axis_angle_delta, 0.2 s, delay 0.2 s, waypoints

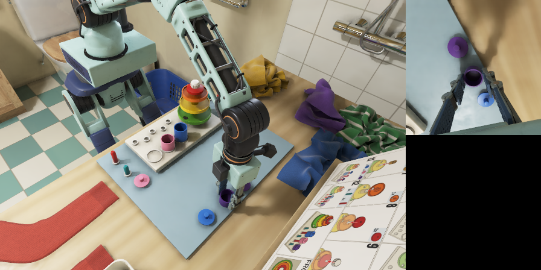R 670 -52 40, 0 1 -100, 98 -22 0, 40. Base. Camera 839 -351 634, -46 50 -74, 70 71 4

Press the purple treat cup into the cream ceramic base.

position: -2.8 -2.8 2.0; rotation: 0.14 0.38 -0.92 0.6; gripper: 3.1
base: 0.0 0.0 0.0
